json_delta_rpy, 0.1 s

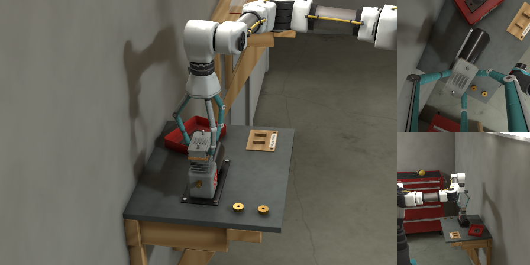R 624 -4 956, 0 0 -100, -99 17 0, 69, tips 0 -42 199, 34 21 199, -34 21 200. Base. Camera 567 1456 1832, 4 -87 -50, -100 -3 -4

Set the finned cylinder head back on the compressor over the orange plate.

{"arm": {"position": {"x": -0.9, "y": 0.7, "z": 14.2}, "rotation": {"roll": 0.1, "pitch": -0.5, "yaw": 0.2}, "grip": 0.43}}
